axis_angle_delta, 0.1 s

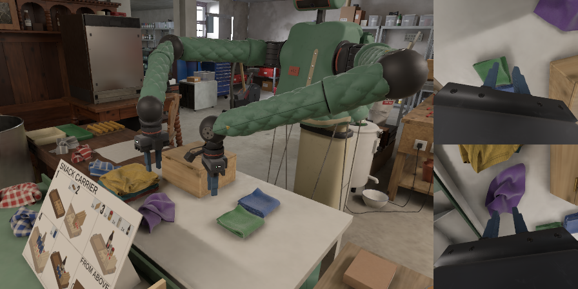R 898 -59 183, 0 0 -100, -100 -6 0, 28. L 787 137 143, 0 0 -100, -37 -93 0, 30. Camera 1326 798 616, -60 -72 -35, -77 63 2

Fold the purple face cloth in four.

right position: -0.1 -0.1 0.0; rotation: -0.01 0.02 -1.00 1.8
left position: 0.4 -0.1 0.0; rotation: -0.29 0.01 -0.96 1.3
